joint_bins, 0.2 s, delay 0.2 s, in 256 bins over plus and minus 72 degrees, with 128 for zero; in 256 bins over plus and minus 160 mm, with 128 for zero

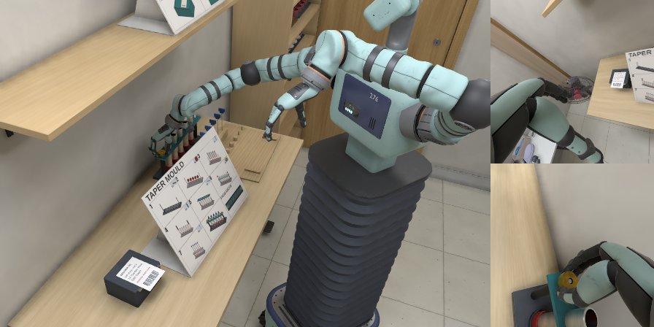R joints 29 61 -35 71 68 -52 38, 531 -478 127, -1 1 -100, 98 -17 -1, 21, tips 12 23 104, 20 56 105, 6 58 105. L joints 123 64 -86 109 122 -96 101, 440 113 551, 0 0 -100, -100 0 0, 81, tips 13 10 103, 18 -89 104, 3 -90 105. Torso joints 430. Base. Camera 949 743 1067, -43 -67 -61, -86 51 5

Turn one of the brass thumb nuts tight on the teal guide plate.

135 115 133 119 121 91 177 19 128 125 130 128 129 128 128 129 129 128 128 128 128 128 128 128 255 128 128 128 128 128 128 128 128 128 128 128 128 128
